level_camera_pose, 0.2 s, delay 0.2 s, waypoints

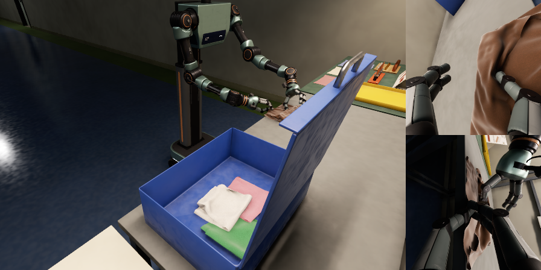R 403 618 1280, 96 27 -1, 26 -94 -23, 0, tips 0 -6 146, 12 -3 145, -12 2 147. L 519 583 1225, -8 50 -86, -51 72 47, 84, tips 0 51 145, 12 -50 147, -12 -50 147. Base. Camera 1458, 0 54 84, 100 0 0
R601654570596527499526406477000t500500500i500500500m500500500 L630646556492550414449572547084t500500500i500500500m500500500 B500500500

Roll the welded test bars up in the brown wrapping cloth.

Rt500512494i500494497m500489495 L630645556491550414449572547082t500499501
